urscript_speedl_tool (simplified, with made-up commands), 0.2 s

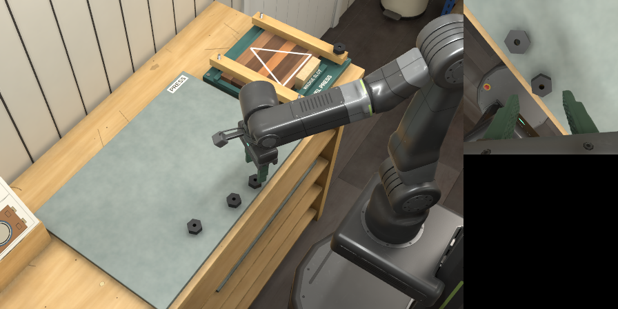R 55 1086 755, 0 100 0, -41 0 91, 52. Base. Camera 1175, 0 81 59, 100 0 0

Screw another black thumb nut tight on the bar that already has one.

speedl(in_tool([-0.005, 0.001, 0.071, 0.00, 0.00, 0.00]), a=5)
rq_move(134)
set_base([0.000, 0.000, 0.00])
